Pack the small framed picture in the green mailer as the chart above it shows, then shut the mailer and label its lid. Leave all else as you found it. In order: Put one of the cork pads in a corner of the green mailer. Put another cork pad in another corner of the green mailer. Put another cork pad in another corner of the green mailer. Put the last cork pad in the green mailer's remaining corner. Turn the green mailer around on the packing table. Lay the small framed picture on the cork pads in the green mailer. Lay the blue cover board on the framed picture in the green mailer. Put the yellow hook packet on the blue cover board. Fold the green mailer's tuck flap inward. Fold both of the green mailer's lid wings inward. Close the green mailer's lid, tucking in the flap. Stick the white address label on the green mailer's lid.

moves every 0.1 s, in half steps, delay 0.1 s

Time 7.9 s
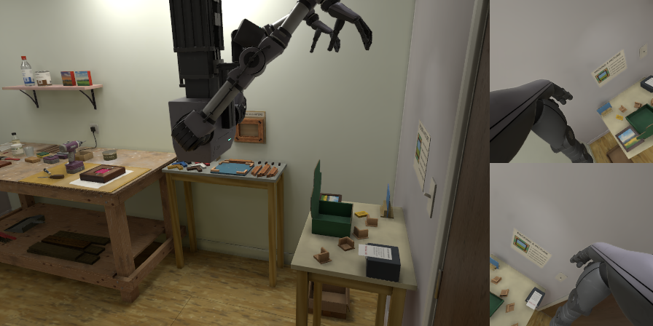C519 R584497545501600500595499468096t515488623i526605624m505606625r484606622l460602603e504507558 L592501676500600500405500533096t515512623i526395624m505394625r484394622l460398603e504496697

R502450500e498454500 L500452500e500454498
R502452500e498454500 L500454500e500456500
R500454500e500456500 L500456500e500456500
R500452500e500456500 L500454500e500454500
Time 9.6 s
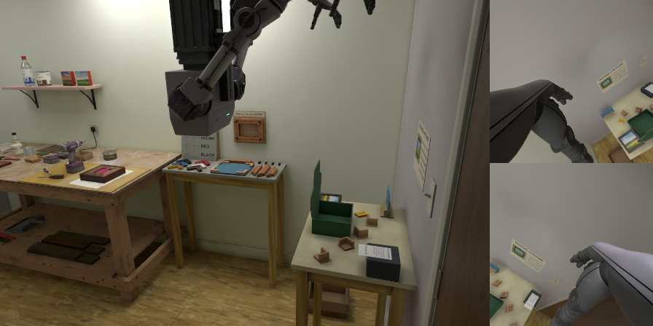C519 R584472546500600500595500468096t515488623i526605624m505606625r484606622l460602603e501478560 L592476676500600500406500533096t515512623i526395624m505394625r484394622l460398603e503470698

L520532502500520496500
L526546499501526494500
L528556499501532490500
L532566497499538486500
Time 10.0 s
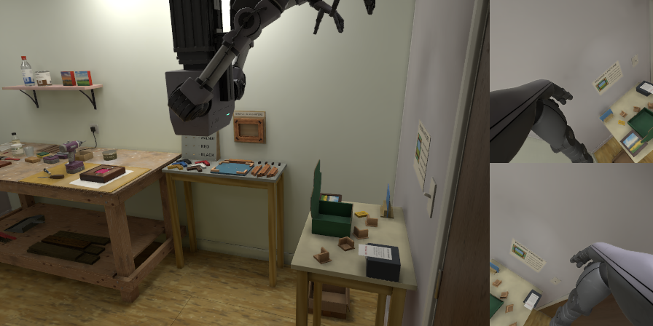C519 R584472545500600500595500468096t515488623i526605624m505606625r484606622l460602603e501478560 L596482676503600500411503546096t515512623i526395624m505394625r484394622l460398603e505473702

L535576492496542482500
L537586486496544478500
L534590480495546474500
L531594473493546471500
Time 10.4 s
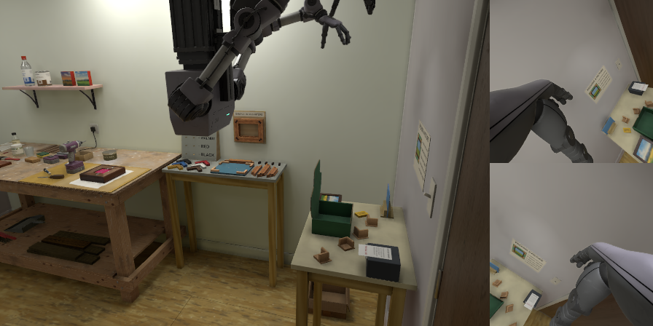C519 R584472545500600500595500468096t515488623i526605624m505606625r484606622l460602603e501478560 L604498674515599496430514570096t515512623i526395624m505394625r484394622l460398603e508482711

L528596465492544465500
L526596457490540459500
L521600451487536455500
L517608448485528457500
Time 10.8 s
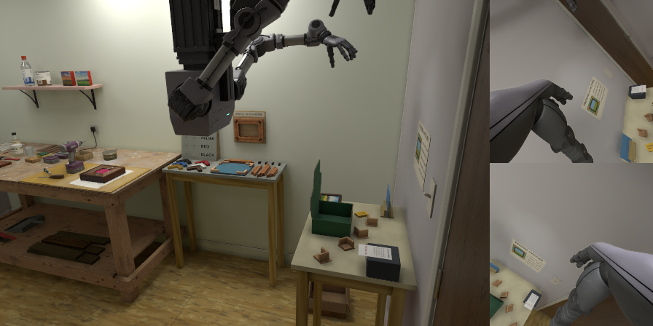C519 R584472545500600500595500468096t515488623i526605624m505606625r484606622l460602603e501478560 L611519666536591482462532586096t515512623i526395624m505394625r484394622l460398603e513498723

L513626448484518460500
L510642459485504469500
L505658475484490486500
L499678492484478504500
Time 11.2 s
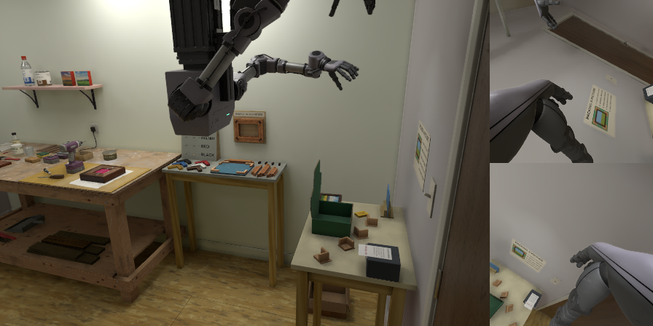C519 R584472545500600500595500468096t515488623i526605624m505606625r484606622l460602603e501478560 L614544656556576467484549586096t515512623i526395624m505394625r484394622l460398603e516523732

L489698509484468518500
L473708525485460528500
L454706537488456534500
L436698543490454535500
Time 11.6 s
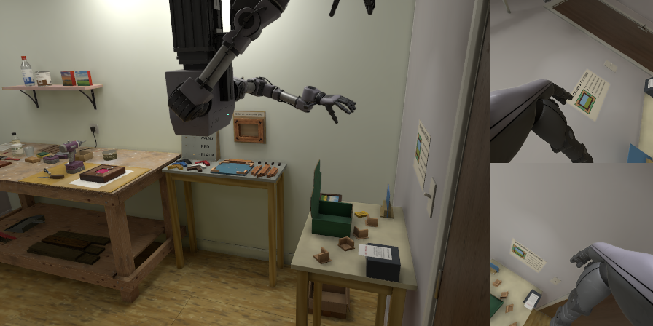C519 R584472545500600500595500468096t515488623i526605624m505606625r484606622l460602603e501478560 L612585657556577470462556573096t515512623i526395624m505394625r484394622l460398603e512553735

L421684547492454535500
L411664548493456533500e413572495
L405642548497458528500
L404620546499460526500
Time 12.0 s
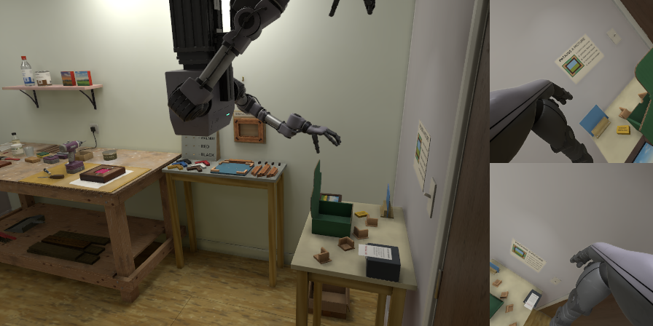C519 R584472545500600500595500468096t515488623i526605624m505606625r484606622l460602603e501478559 L595625667544588480428547550096t515512623i526395624m505394625r484394622l460398603e494574735

L404600544501464524500
L414578541502468520500
R500500500 L423562536502472516500
L433550527501478514500
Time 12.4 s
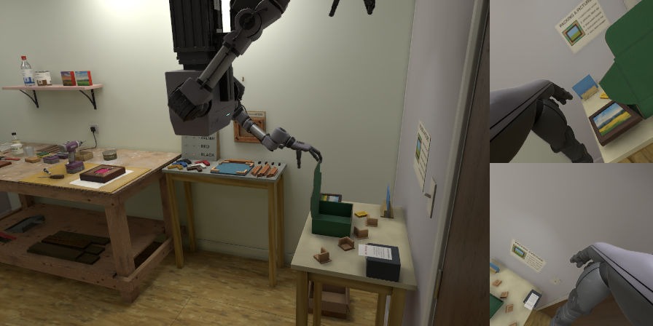C519 R584472546500600500595500468096t515488623i526605624m505606625r484606622l460602603e502478559 L575647677532594491410534528096t515512623i526395624m505394625r484394622l460398603e476582732

L450534521503484510500
L467520516503488506500
L481510508500494504500
hold
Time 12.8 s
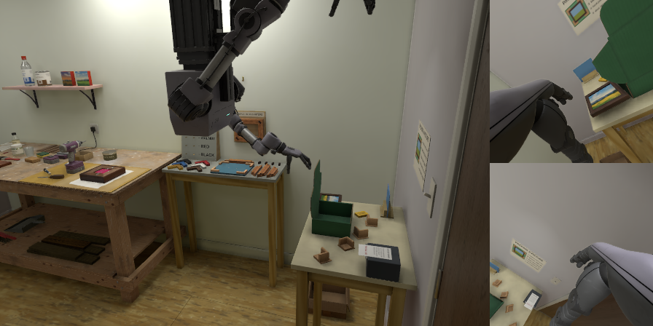C519 R584472545500600500595500468096t515488623i526605624m505606625r484606622l460602603e501478559 L563655682526596496405527515096t515512623i526395624m505394625r484394622l460398603e466584730

hold
hold
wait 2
Rm500487500r500495501
Rm500461491r502472499l503485506
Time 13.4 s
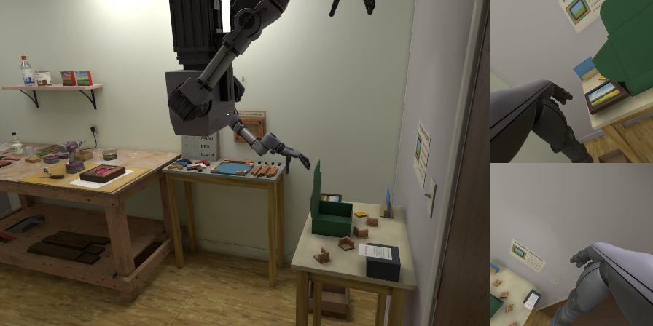C519 R584472545500600500595500468096t515488623i526605624m505606625r484606622l460602603e501478559 L563656682526597496405526515096t515512623i526395624m505394625r484394622l460398603e466583731

Rm500444468r505441477l510454501
Ri500499500m500455454r504443451l512439476
Rm500479461r502469452l508456452
Rr500493470l503483461
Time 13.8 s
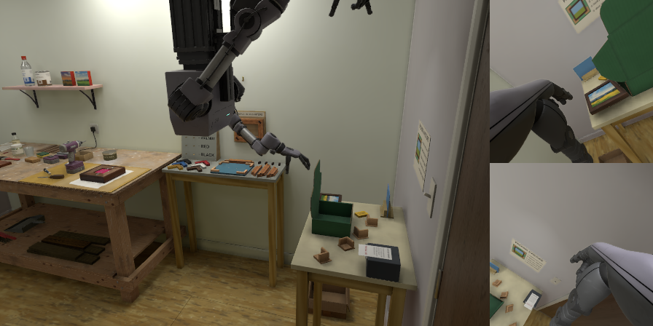C519 R584472545500600500595500468074t515488623i526605625m505548594r489547598l470554602e501478559 L563656682526597496405526515096t515512623i526395624m505394625r484394622l460398603e466583731

Ri500501500m500499494r500500490l500499482
Rr500500495l500500495
Rt500503501i499493501l500501496
R502498500t500506501i499489501e521518494
